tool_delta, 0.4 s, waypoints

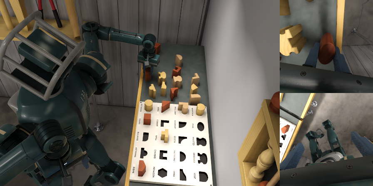R -204 756 361, 0 100 0, -77 0 -63, 110. L 52 1064 1126, 0 100 0, -93 0 36, 31. Base. Camera 1124, 0 74 67, 100 -1 0

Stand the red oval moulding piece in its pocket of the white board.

R500500500 L525461428500500494487 B500500500
